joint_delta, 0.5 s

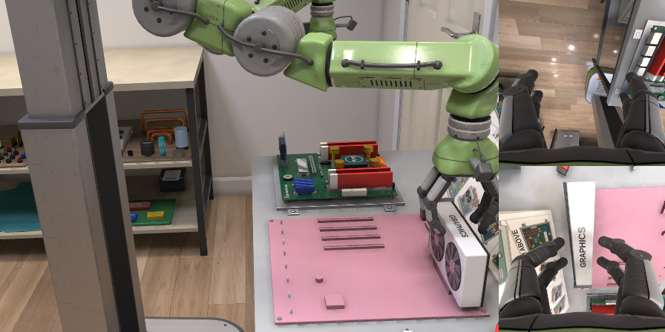R joints 15 33 25 34 144 111 -54, 624 -340 109, 0 0 -100, -100 -7 0, 50, tips 18 -33 146, 18 33 146, -18 33 146, -18 -33 147. L joints 24 -8 43 83 75 -165 149, 435 355 169, 0 0 -100, 13 -99 0, 126, tips 18 74 147, 18 -74 147, -18 -74 147, -18 74 147. Torso joints 792. Base. Camera 368 -1186 588, -8 91 -41, 100 7 -4

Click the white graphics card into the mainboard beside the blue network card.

R501503487499509483508498t500502500i500498500m500498500r500502500 B500500500
